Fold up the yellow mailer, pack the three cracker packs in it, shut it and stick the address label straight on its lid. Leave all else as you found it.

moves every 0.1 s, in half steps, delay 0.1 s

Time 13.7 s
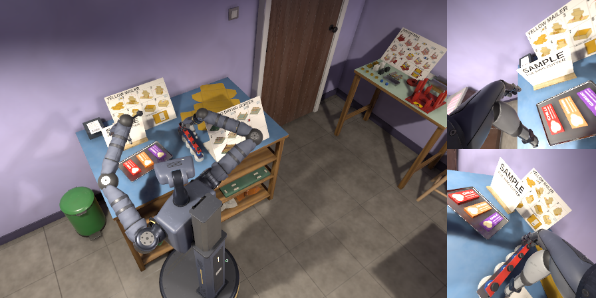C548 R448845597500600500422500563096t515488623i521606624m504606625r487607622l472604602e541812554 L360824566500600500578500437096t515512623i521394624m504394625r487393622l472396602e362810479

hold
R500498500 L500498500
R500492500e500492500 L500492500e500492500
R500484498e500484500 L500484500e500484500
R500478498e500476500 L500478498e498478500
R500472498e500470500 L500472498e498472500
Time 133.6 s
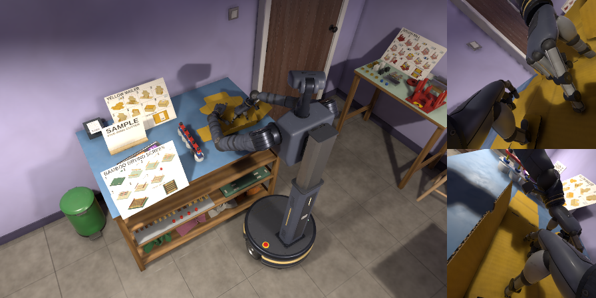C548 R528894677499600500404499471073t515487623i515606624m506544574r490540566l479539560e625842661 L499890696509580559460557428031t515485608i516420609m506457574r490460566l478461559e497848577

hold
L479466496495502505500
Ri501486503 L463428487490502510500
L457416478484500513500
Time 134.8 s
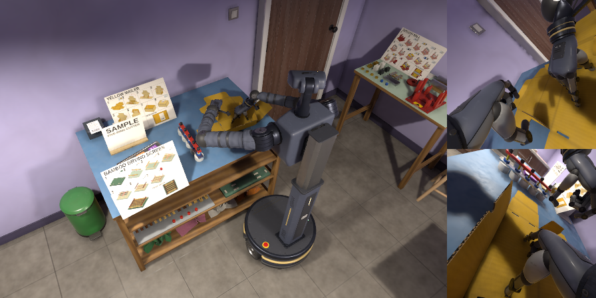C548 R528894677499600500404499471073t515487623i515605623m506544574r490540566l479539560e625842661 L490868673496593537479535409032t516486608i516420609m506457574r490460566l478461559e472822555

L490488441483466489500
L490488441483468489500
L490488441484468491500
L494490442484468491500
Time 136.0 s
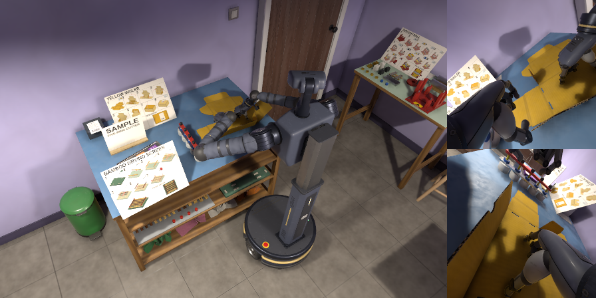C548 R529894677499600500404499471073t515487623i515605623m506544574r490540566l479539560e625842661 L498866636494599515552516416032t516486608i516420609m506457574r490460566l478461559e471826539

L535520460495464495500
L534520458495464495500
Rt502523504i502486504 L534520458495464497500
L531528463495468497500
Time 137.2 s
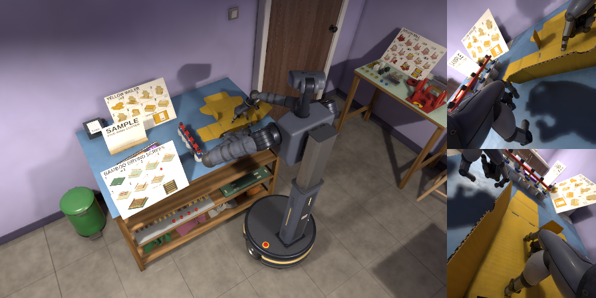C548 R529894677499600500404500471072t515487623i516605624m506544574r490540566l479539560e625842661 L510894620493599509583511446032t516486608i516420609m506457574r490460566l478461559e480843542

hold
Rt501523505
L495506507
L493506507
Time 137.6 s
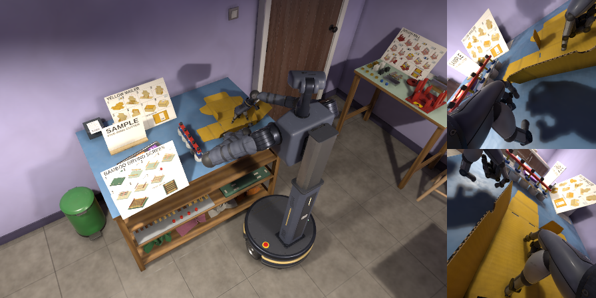C548 R529894677499600500404499471072t515487623i515605624m506544574r490540566l479539560e625842661 L510893620493599509583511445032t516486608i516420609m506457574r490460566l478461559e480843542

L495504507
hold
L497504505
Rt501522505
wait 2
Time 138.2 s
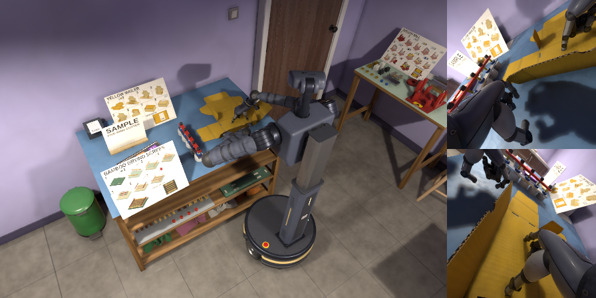C548 R529894677499600500404499471072t515487623i515605624m506544574r490540566l479539560e625842661 L510894620493599509583511445032t516486608i516420609m506457574r490460566l478461559e480843542

Rt501521504
hold
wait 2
Rt502522504
hold
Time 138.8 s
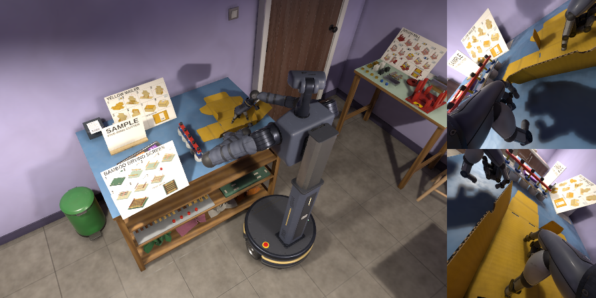C548 R529894677499600500404499471072t515487623i515605624m506544574r490540566l479539560e625842661 L510894620493599509583511445032t516486608i516420609m506457574r490460566l478461559e480843542

Rt502522505
hold
Ri502486504
hold
hold
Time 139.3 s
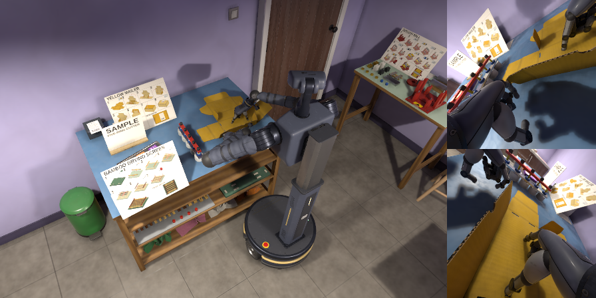C548 R529894677499600500404499471072t515487623i515605624m506544574r490540566l479539560e625842661 L510894620493599509583511445032t516486608i516420609m506457574r490460566l478461559e480843542

hold
Ri501487503
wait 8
Ri500487503
hold
Rt501521504
L492502512
L479502529500506498500
L469500539502514498500
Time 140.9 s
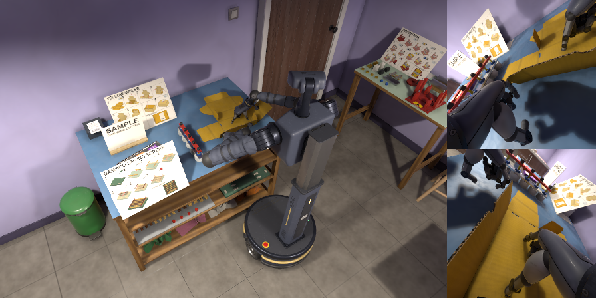C548 R529894677499600500404499471072t515487623i515605624m506544574r490540566l479539560e625842661 L509894621493599509583511445032t516486608i516420609m506457574r490460566l478461559e480843543

L462498534501524496500
L463496530503532493500
Rt501522505 L470494531506534489500
Rt501521505 L476494532507532486500
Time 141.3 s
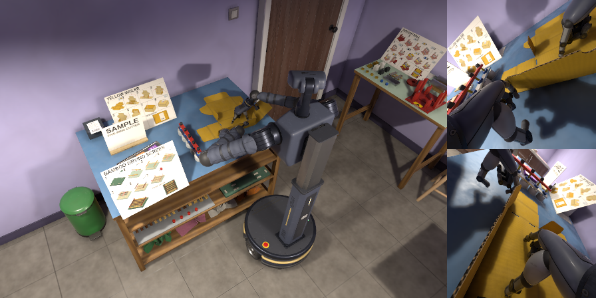C548 R529894677499600500404499471072t515487623i515605624m506544574r490540566l479539560e625842661 L503893628498599511573509432032t516486608i516421609m506457574r490460566l478461559e476838540

Rt501520504 L482496530507532486500e483466479
Ri501487503 L485498528506534489500e484466483
L488500523506534489500e487470486
L490502520504534489500
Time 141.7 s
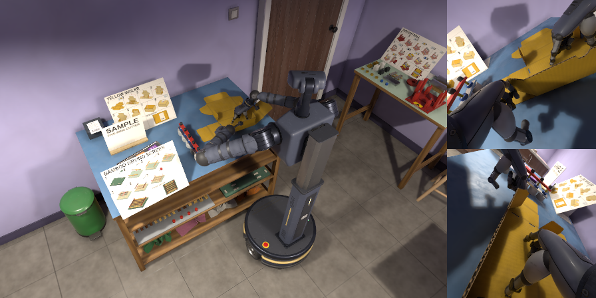C548 R528894677499600500404499471072t515487623i515605624m506544574r490540566l479539560e625842661 L500891634511598515552507415032t516486608i516421609m506457574r490460566l478461559e472829534

Ri502487503 L492502520504534489500
Rt502519504 L494502520504534489500
L496502521502534489500
Rt501518504 L496502521502536489500
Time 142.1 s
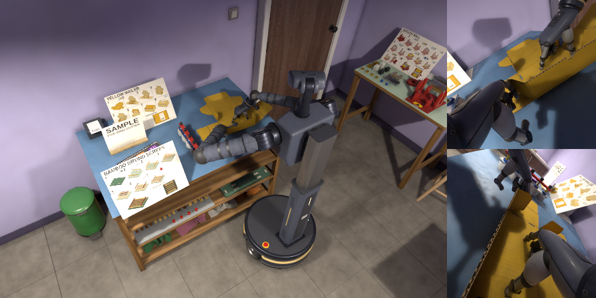C548 R528894677499600500404499471073t515486622i515605624m506544574r490540566l479539560e625842661 L499891637523596514529507405032t516486608i515421609m506457574r490460566l478461559e470823535

Rt501517504 L496502521501536494500
Rt501516504 L496502521500536498500
Rt501515504 L500502518500536500500
Rt501514503 L500502518500536500500
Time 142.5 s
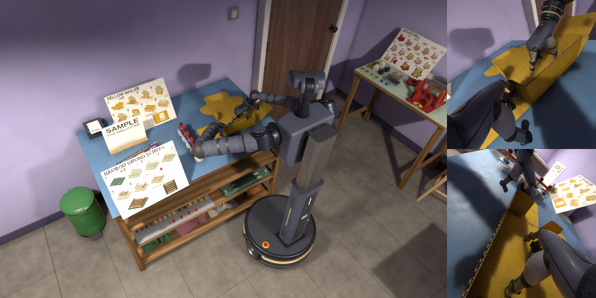C548 R528894677499600500404499471073t515486622i516604624m506544574r490540566l479539560e625843661 L499891640529596507503507400032t516486608i516421609m506457574r490460566l478461559e468818541

Ri501487503 L502502518498536500500
L503502516498536502500
L505506515500538502500e508512531
L505508515500538502500
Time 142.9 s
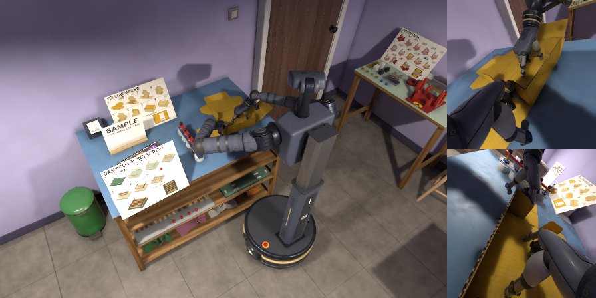C548 R528894677498600500404499471073t515485622i515604624m506544574r490540566l479539560e625842661 L500890643528596500476507403032t516486608i516421609m506457574r490460566l478461559e470820548

L503506516501536504500
L505508515501536504500
Rt500514503 L505508515500536502500
L505510513500536502500
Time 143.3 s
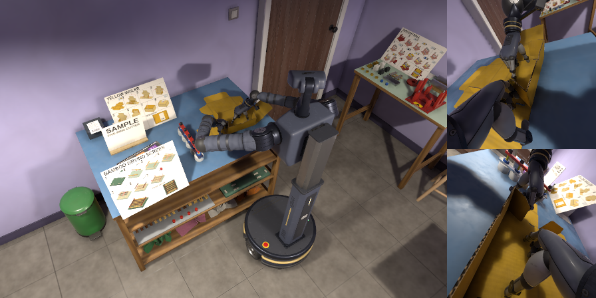C548 R528894677499600500404499471073t515486622i515604624m506544574r490540566l479539560e625842661 L501891645526597494453507412032t516486608i516421609m506457574r490460566l478461559e472823553

L505510513500536502500
L507510513500536502500
Rt500513503 L507510513501536504500
L506510511503536504500
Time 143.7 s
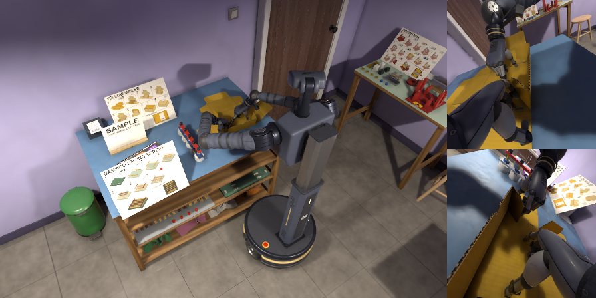C548 R528894677499600500404499471073t515486622i515604624m506544574r490540566l479539560e625842661 L503892647521597488429507430032t516486608i516421609m506457574r490460566l478461559e476826565

L506510509502536502500
L506510509500530502500e516498538
L504508507500516500500
Ri501487503 L495504505498498500500
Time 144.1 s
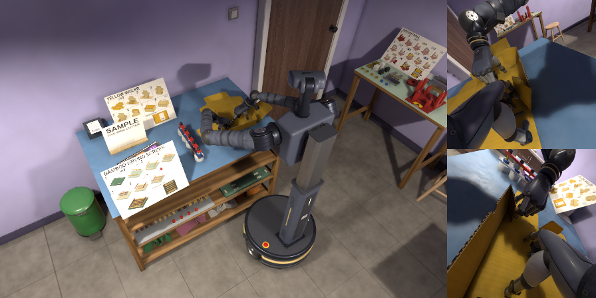C548 R528894677499600500404499471073t515486622i515604624m506544574r490540566l479539560e625843661 L505893648516598486414507449032t516486608i516421609m506457574r490460566l478461559e479827572

L488502500498480498500
L484502499498468498500
L481502498498464498500
L481500498497464496500i500501499
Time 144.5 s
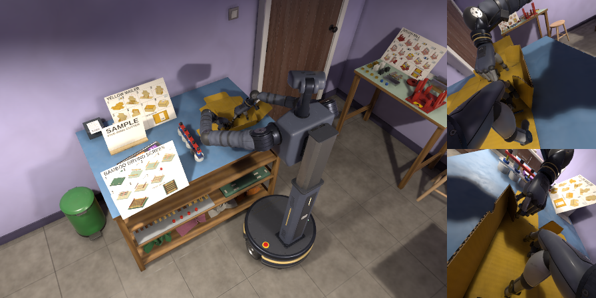C548 R528894677499600500404499471073t515486622i515604624m506544574r490540566l479539560e625843661 L503893647519597487424507436032t516486608i516420609m506457574r490460566l478461559e476826565

L483500497497464496500
L485502495497466496500i500501500e484488460
L484502493497466496500
Rt500512503 L486502493498464498500i500500501
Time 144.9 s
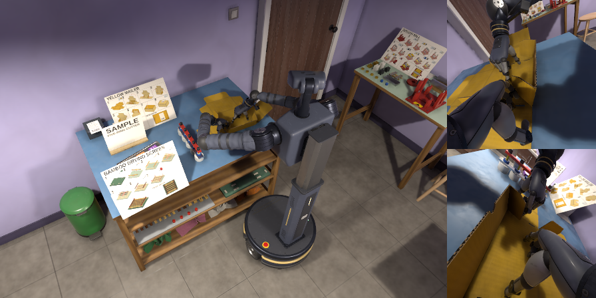C548 R528894677499600500404499471073t515486622i515604624m506544574r490540566l479539560e625842661 L500892646524597491443507418032t516486608i516421608m506457574r490460566l478461559e473824556

L488504490498464498500
L487504488499464496500i500499500
L487506488499464496500
L489506486499466496500
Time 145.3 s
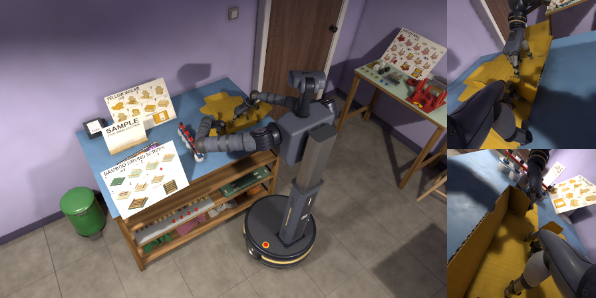C548 R528894677498600500404498471073t515485622i515604624m506544574r490540566l479539560e625842661 L498892643528596498468507405032t516486608i516421609m506457574r490460566l478461559e470822547

L490502484499466496500
L492502481497464496500e488468470
L494502479497464496500
Ri501488503 L494502481499470496500
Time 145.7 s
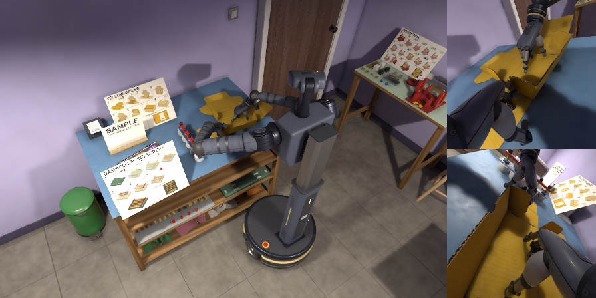C548 R528894677498600500404498471073t515485622i515604624m506544574r490540566l479539560e625843661 L497892639529595505495507400032t516486608i516420609m506457574r490460566l478461559e468816540

Rt500512503 L498504490500484498500
hold
hold
hold
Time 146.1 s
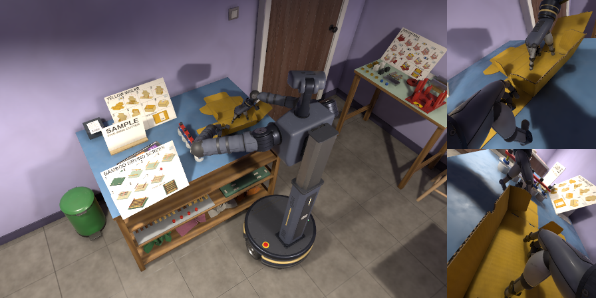C548 R528894677498600500404498471073t515485622i515604624m506544574r490540566l479539560e625843661 L497892636530595508505507400032t516486608i516420609m506457574r490460566l478461559e467815538

hold
Rt500511503 L497502505
hold
hold
Ri501488503 L497504505
hold
Rt500511503
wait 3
Rt500510503
hold
L487488499
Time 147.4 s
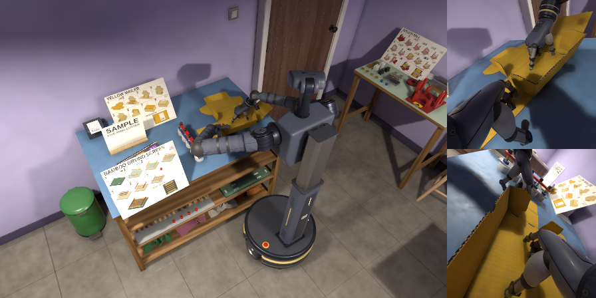C548 R528894677498600500404498471074t515484622i515603624m506544574r490540566l479539560e625843661 L497892636530595508505507400032t516486608i516420609m506457574r490460566l478461559e467815538

L465456489
L452444483500494502500
Rt500510503 L455466489498486511500
Rt500509502 L462490496497478517500
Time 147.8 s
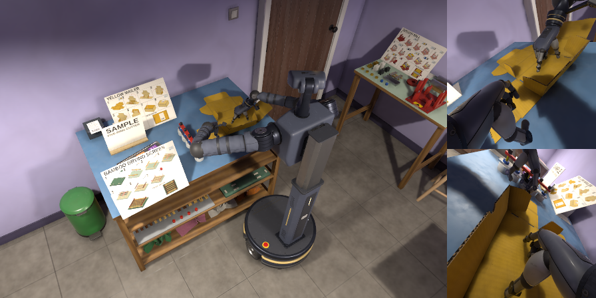C548 R528894677498600500404498471074t514484622i515603624m506544574r490540566l479539560e625843661 L489883633526596509510507401032t516486608i516420609m506457574r490460566l478461559e467810531

Ri502489503 L465502501498474519500e500496492
L466504503498472519500e501502494
Ri502488503 L466504503498472521500e502510500
L466506503496472521500
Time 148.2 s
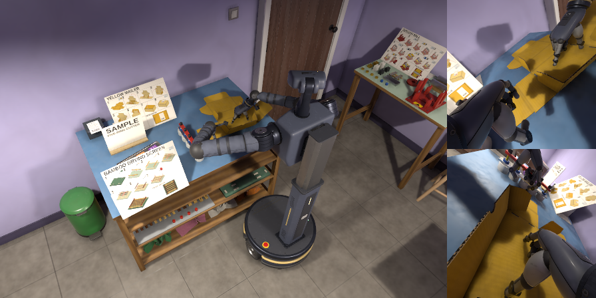C548 R528894677499600500404499471073t515485622i515604624m506544574r490540566l479539560e625842661 L481882632509599512529509405032t516486608i516420609m506457574r490460566l478461559e467810529

Rt500507501 L466506503496470521500
L466506503498472521500
L466506503499472523500
L466506503499472523500
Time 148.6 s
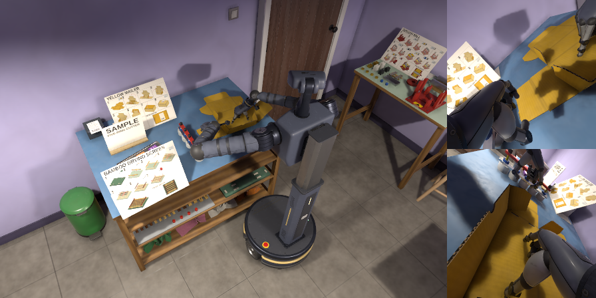C548 R528894677499600500404499471074t515485622i516604624m506544574r490540566l479539560e625842661 L474883632493599510545513411032t516486608i516420609m506457574r490460566l478461559e467813531

L466506505498472521500
L470518504498474519500
L478540504497482515500
L484558503498488509500
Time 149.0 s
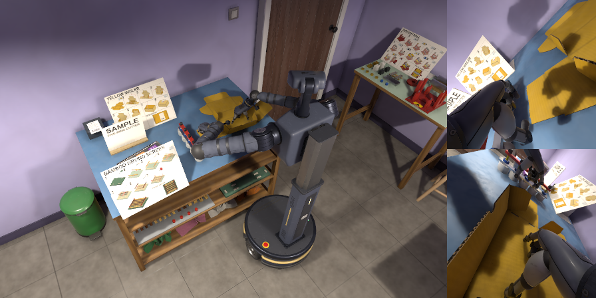C548 R528894677499600500404499471074t515485621i516604624m506544574r490540566l479539560e625842661 L467885631476597507559520422032t516486608i516420609m506457574r490460566l478461559e468817535

Ri501487503 L491562504e508524519
L495550507
L494526511
Rt499508502 L491510516
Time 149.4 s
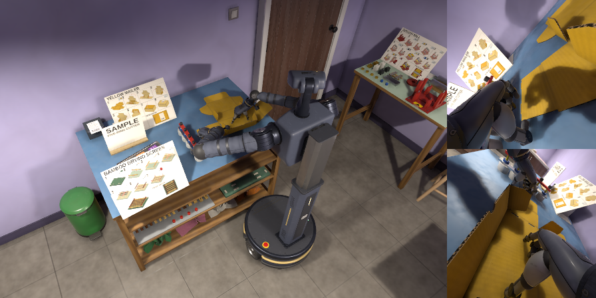C548 R528894677498600500404499471074t515485621i516604624m506544574r490540566l479539560e625842661 L466896632474596505561521424032t516486608i516420609m506457574r490460566l478461559e470823540

L490502520
Ri501488503 L491502516
L494498511t500499500
L496494509t500498500
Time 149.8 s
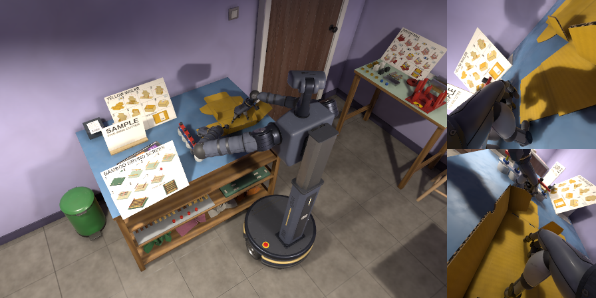C548 R528894677498600500404498472074t515484621i514603624m506544574r490540566l479539560e625843661 L465895634474596505561521424034t515487609i516420609m506457574r490460566l478461559e470823541

L496492509
L495494507t500497499
L497498507
hold
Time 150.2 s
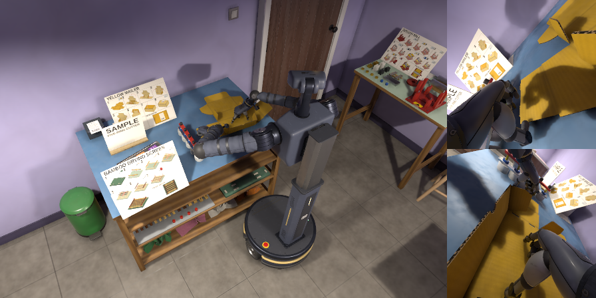C548 R528894677499600500404499472074t515485621i514604624m506544574r490540566l479539560e625842661 L465894634474596505561521424033t515487609i516420609m506457574r490460566l478461559e470823541

Lt501497498
Ri503488503
hold
hold
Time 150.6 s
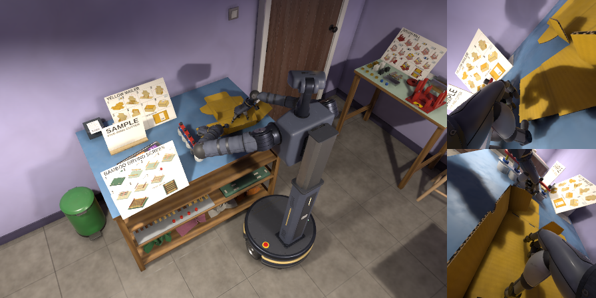C548 R528894677498600500404499472074t515485621i514604624m506544574r490540566l479539560e625842661 L465894634474596505561521424032t515485608i516420609m506457574r490460566l478461559e470823541

hold
L496500509
Ri504488503 L494500511
L494496511504504497500
L498492509509506496500
L497488507515508495500t502498499
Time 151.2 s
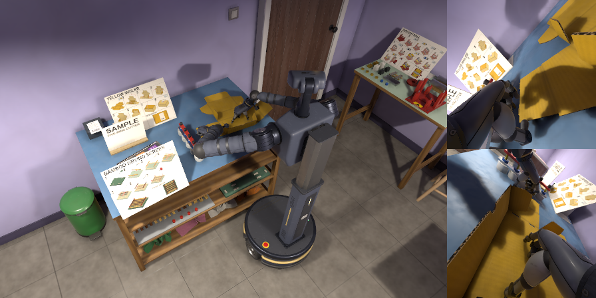C548 R528894677499600500404499472074t515485622i514604624m506544574r490540566l479539560e625842661 L464893635474596506560521423032t515485608i516420609m506457574r490460566l478461559e469822541

L499486506517512492500
Rt498508501 L500484508521516492500t502498500
L500482508524520489500
Rt498508502 L502480508526524488500t501499500
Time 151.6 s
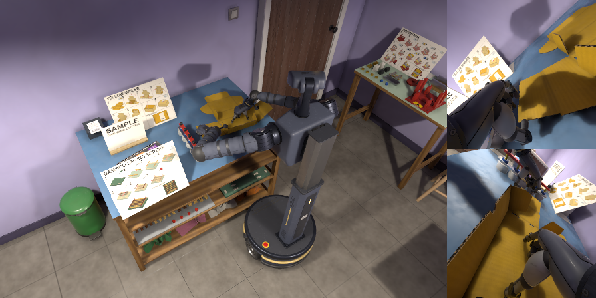C548 R528894677499600500404499472074t515485621i514604624m506544574r490540566l479539560e625842661 L465890635481595523553530421032t516485608i516420609m506457574r490460566l478461559e469820531

Ri505487504 L504480507525526491500
L506480509522528496500
Ri505488503 L506478511519532502500
Rt497508502 L510476510516534509500
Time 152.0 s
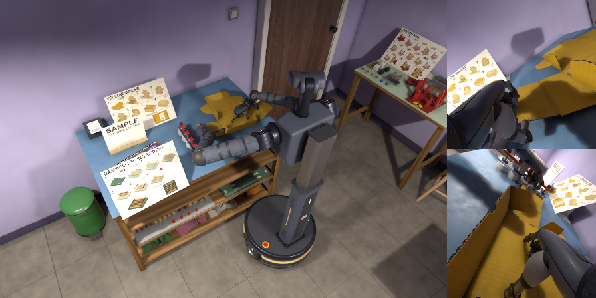C548 R528894677498600500404498473074t515484621i515603625m506544574r490540566l479539560e625843661 L467885636492591542538541417032t516486608i516420609m506457574r490460566l478461559e469819523

L512476510515532513500
Ri505488503 L515476511515532515500t500498499
L515476511513532516500
L515476513508532517500
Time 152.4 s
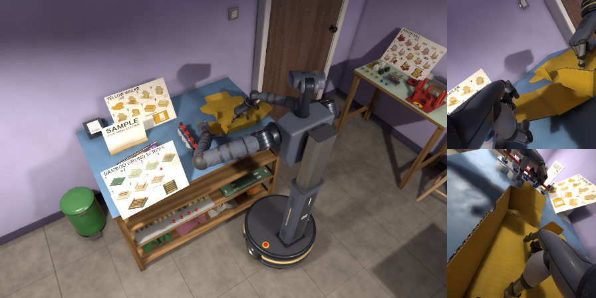C548 R528894677498600500404498473074t515485622i515603624m506544574r490540566l479539560e625843661 L470879637494585553513553416032t517486608i516420609m506457574r490460566l478461559e471822518

L517474515503530516500t499498499
L516472517502518510500
L513476516t498498500
L511478516502502500500
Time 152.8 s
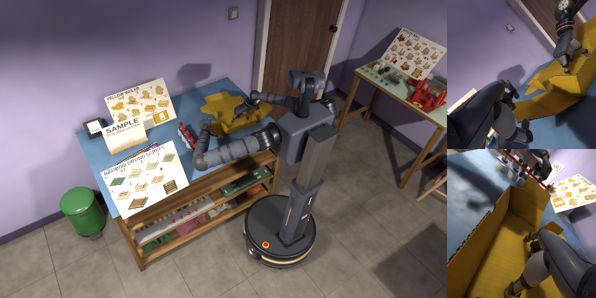C548 R528894677498600500404498473074t515485622i515604624m506544574r490540566l479539560e625843661 L474874639496583556494555417032t517485608i516420609m506457574r490460566l478461559e471820518

L510478518
L510480520t498498500
Rt497508501 L512480520
Rt496508501 L514482520
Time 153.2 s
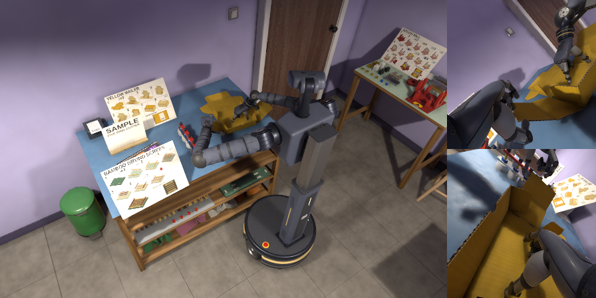C548 R528894677498600500404499473073t515485622i515604624m506544574r490540566l479539560e625842661 L477869641496583556493556417032t516486608i516420609m506457574r490460566l478461559e469815521

L512482520e491474518
L514484520e492474520
L515484521e493480518
L515486521e495486515
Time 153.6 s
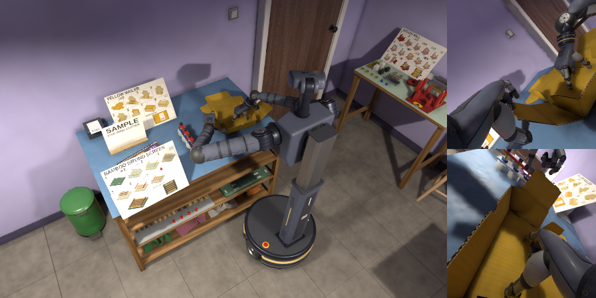C548 R528894677499600500404499473073t515485622i515604624m506544574r490540566l479539560e625842661 L481864643496583556493556417032t516486608i516420609m506457574r490460566l478461559e467810524

L517486523e496488519
Rt496508502 L521486522e496488521
L525486521e496488521
L531486522e497492523
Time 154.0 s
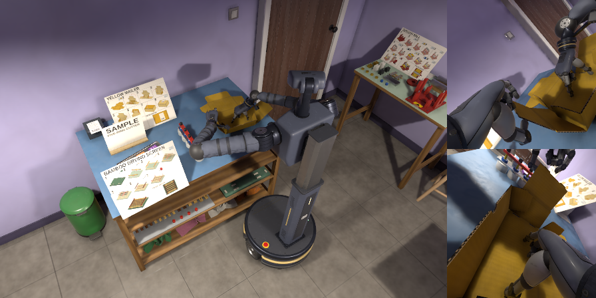C548 R528894677498600500404499473073t515485621i516603624m506544574r490540566l479539560e625843661 L486861647496582556493556418031t514485608i516420609m506457574r490460566l478461559e466807528

L535486523
L542488526
Rt496508501 L544490528t501500500
L547496529t502500500
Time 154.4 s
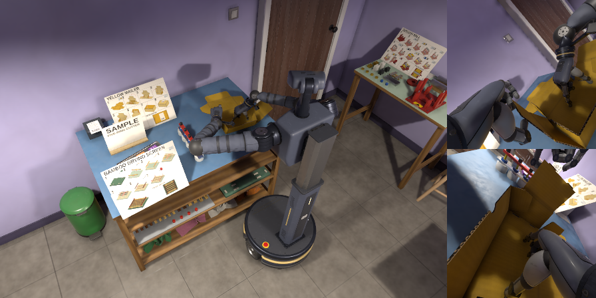C548 R528894677498600500404498473073t515485622i516603624m506544574r490540566l479539560e625843661 L494857651496582557493556418031t514484608i516420609m506457574r490460566l478461559e466806535

L543498528
Rt495508501i504488503 L529502521t502501500
L513504512
hold
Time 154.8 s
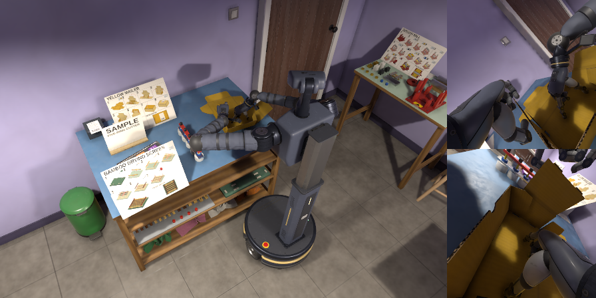C548 R528894677499600500404499473073t515485621i516604624m506544574r490540566l479539560e625843661 L502856655496582556493556418031t515485608i516420609m506457574r490460566l478461559e466807541

hold
hold
Lt501501501
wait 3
Ri503488503
hold
hold
Rt495508501
hold
Lt500500499
hold
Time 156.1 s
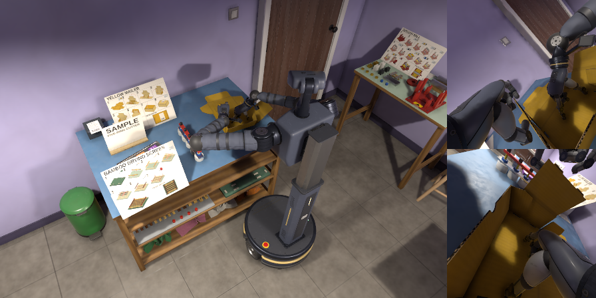C548 R528894677499600500404499473073t515485621i515604624m506544574r490540566l479539560e625843661 L502856655496582557493556418032t516486609i516420609m506457574r490460566l478461559e466807541

hold
hold
Lt500499500
hold
hold
hold
hold
hold
Lt501500501
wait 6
Lt500501500
hold
Lt500501499
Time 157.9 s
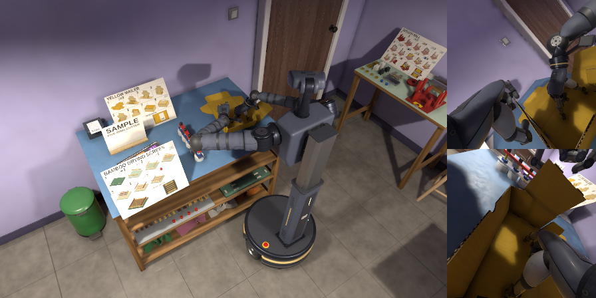C548 R528894677499600500404499473073t515485621i515604624m506544574r490540566l479539560e625843661 L503856655496582557493556418032t516485609i516420609m506457574r490460566l478461559e466807541

hold
hold
hold
Lt501499500
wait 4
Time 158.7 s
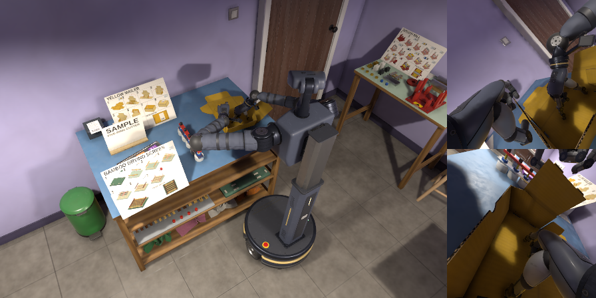C548 R528894677499600500404499473073t515485621i515604624m506544574r490540566l479539560e625843661 L503856655496582557493556418032t515486609i516420609m506457574r490460566l478461559e466807541

Lt500500501
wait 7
Lt501500499
hold
hold
Ri504488503
hold
hold
L485474485t501496499i501504499
L474450471498500500500t501495499i501505499
L476462493495508507500
L481488528490518512500t500496499i500505499
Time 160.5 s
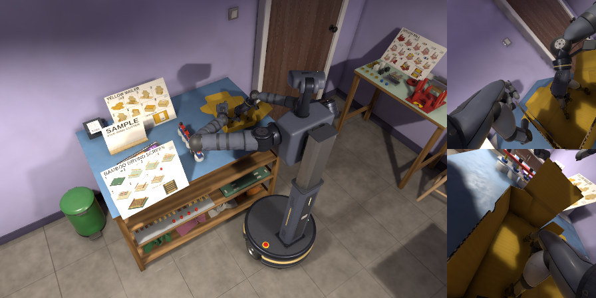C548 R528894677499600500404499473073t515485621i515604624m506544574r490540566l479539560e625843661 L499849651496583556492556417027t516482607i516424608m506457574r490460566l478461559e465800535

L482508551487524517500t500496500i500505500
L483520555486528519500i500505500
L484526550486528519500
L481526549486528521500t500498500i500501500
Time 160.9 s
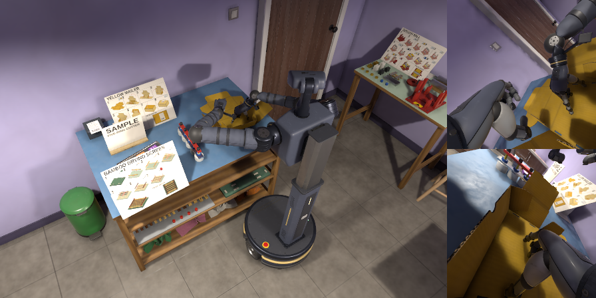C548 R528894677499600500404499473073t515485621i515604624m506544574r490540566l479539560e625843661 L496851660494587549469546416020t516478607i517430608m506457574r490460566l478461559e467789549

L481526549484528522500
L481526549484528522500t500501499i500501499
L484526550486528521500t500499499i500503499m500500499r500500499l501500499
L484526550486528519500i500499500m500499500r500500499l501500500
